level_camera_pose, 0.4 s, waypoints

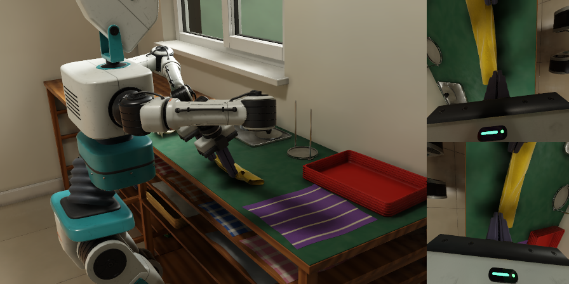R 29 659 1451, 34 92 19, 80 -39 45, 2. L -42 662 1607, 34 92 19, -81 39 -44, 2. Base. Camera 702, -2 35 94, 100 5 0
R507665613534592519580461545002 L490666652534592519419539456002 B500500500

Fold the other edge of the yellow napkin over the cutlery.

R505671611537591520579459544000 L487671651536591520420541456000
